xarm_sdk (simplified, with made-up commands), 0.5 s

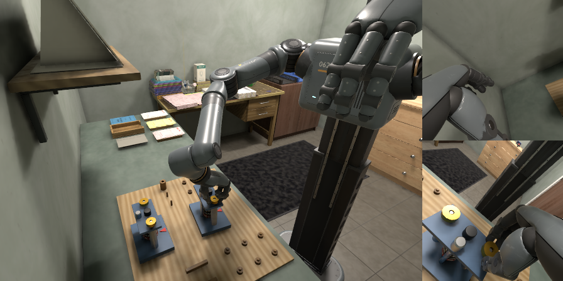R 536 -142 146, 0 0 -100, -99 15 0, 21, tips 16 29 123, 25 67 125, 6 66 125, -13 40 64. L 579 180 586, 0 0 -100, -100 -1 0, 96, tips 17 13 122, 29 -106 123, 6 -107 125, -18 -107 121. Base. Camera 917 282 674, -57 -66 -48, -76 65 1
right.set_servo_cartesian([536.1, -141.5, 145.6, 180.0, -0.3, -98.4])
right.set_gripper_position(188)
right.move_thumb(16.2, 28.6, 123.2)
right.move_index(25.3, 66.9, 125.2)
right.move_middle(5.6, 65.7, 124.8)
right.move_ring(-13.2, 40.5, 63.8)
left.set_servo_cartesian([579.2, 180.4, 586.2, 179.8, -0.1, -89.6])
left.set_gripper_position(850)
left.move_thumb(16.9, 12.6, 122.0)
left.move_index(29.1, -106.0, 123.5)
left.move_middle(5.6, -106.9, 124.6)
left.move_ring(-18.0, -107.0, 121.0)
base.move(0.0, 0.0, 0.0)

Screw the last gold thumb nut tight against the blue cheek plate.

right.set_servo_cartesian([543.0, -148.8, 146.5, 180.1, 0.1, -163.3])
right.set_gripper_position(49)
right.move_thumb(18.4, 40.0, 120.2)
right.move_index(24.3, 56.4, 121.9)
right.move_middle(5.6, 58.2, 122.1)
right.move_ring(-13.2, 40.5, 58.7)
left.set_servo_cartesian([579.6, 180.0, 585.9, 179.7, 0.0, -89.6])
base.move(0.1, 0.0, 0.0)
